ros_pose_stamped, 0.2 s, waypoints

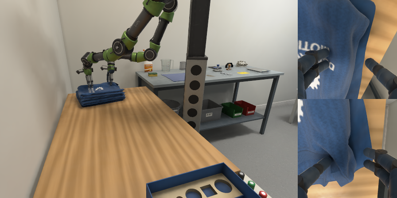R 564 -163 906, 17 -1 -98, 55 -83 11, 56, tips 0 -37 145, 12 36 147, -12 36 146. L 698 -57 909, 6 -9 -99, 65 -75 11, 62, tips 0 40 145, 12 -39 147, -12 -39 147. Base. Camera -36 1163 1284, 18 -92 -35, -98 -19 0
right_pose: {position: {x: 0.5644, y: -0.1627, z: 0.9061}, orientation: {x: 0.952, y: 0.292, z: 0.081, w: 0.033}}
right_gripper: {position: 0.0556}
right_thumb: {thumb_x: 0.0000, thumb_y: -0.0370, thumb_z: 0.1453}
right_index: {index_x: 0.0115, index_y: 0.0357, index_z: 0.1466}
right_middle: {middle_x: -0.0115, middle_y: 0.0357, middle_z: 0.1461}
left_pose: {position: {x: 0.6984, y: -0.0566, z: 0.9086}, orientation: {x: 0.935, y: 0.351, z: 0.014, w: 0.053}}
left_gripper: {position: 0.0622}
left_thumb: {thumb_x: 0.0000, thumb_y: 0.0400, thumb_z: 0.1452}
left_index: {index_x: 0.0115, index_y: -0.0393, index_z: 0.1468}
left_middle: {middle_x: -0.0115, middle_y: -0.0392, middle_z: 0.1467}
base: {forward: 0.0000, left: 0.0000, turn_left: 0.000}

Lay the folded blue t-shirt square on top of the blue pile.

right_pose: {position: {x: 0.5634, y: -0.1634, z: 0.8969}, orientation: {x: 0.952, y: 0.292, z: 0.081, w: 0.033}}
right_gripper: {position: 0.0560}
right_thumb: {thumb_x: 0.0000, thumb_y: -0.0372, thumb_z: 0.1453}
right_index: {index_x: 0.0115, index_y: 0.0356, index_z: 0.1467}
right_middle: {middle_x: -0.0115, middle_y: 0.0360, middle_z: 0.1462}
left_pose: {position: {x: 0.6977, y: -0.0569, z: 0.8984}, orientation: {x: 0.936, y: 0.347, z: 0.010, w: 0.052}}
left_gripper: {position: 0.0626}
left_thumb: {thumb_x: 0.0000, thumb_y: 0.0403, thumb_z: 0.1452}
left_index: {index_x: 0.0115, index_y: -0.0397, index_z: 0.1469}
left_middle: {middle_x: -0.0115, middle_y: -0.0396, middle_z: 0.1468}
